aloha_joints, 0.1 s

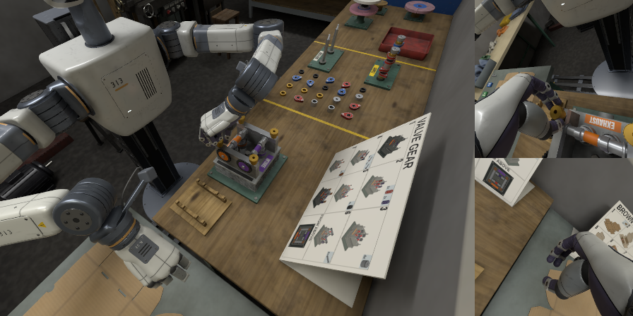R joints 105 65 -98 112 71 -67 49, 564 -285 135, 0 0 -100, 100 5 -1, 24, tips 15 27 124, 23 66 126, 7 67 125, -9 40 66, -21 39 59. L joints 94 28 -81 94 129 -87 -68, 438 22 165, 0 -1 -100, 72 69 -1, 21, tips 13 -28 125, 24 -64 126, 6 -63 125, -10 -43 56, -22 -42 51. Torso joints 624. Camera 766 -271 657, -40 44 -80, 80 60 -6
[1.637, 0.486, -1.410, 1.632, 2.248, -1.510, -1.181, 0.22, 0.013, -0.028, 0.125, 0.024, -0.064, 0.126, 0.006, -0.063, 0.125, -0.010, -0.043, 0.056, -0.022, -0.042, 0.051, 1.827, 1.131, -1.707, 1.957, 1.236, -1.171, 0.855, 0.25, 0.015, 0.027, 0.124, 0.023, 0.066, 0.126, 0.007, 0.067, 0.125, -0.009, 0.040, 0.066, -0.021, 0.039, 0.059, 0.624]

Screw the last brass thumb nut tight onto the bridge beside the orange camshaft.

[1.652, 0.567, -1.424, 1.738, 2.187, -1.352, -0.933, 0.29, 0.013, -0.025, 0.124, 0.024, -0.069, 0.126, 0.006, -0.067, 0.125, -0.010, -0.043, 0.055, -0.021, -0.041, 0.052, 1.827, 1.132, -1.706, 1.958, 1.236, -1.172, 0.856, 0.25, 0.015, 0.028, 0.124, 0.023, 0.066, 0.126, 0.007, 0.067, 0.125, -0.009, 0.040, 0.066, -0.021, 0.039, 0.059, 0.624]
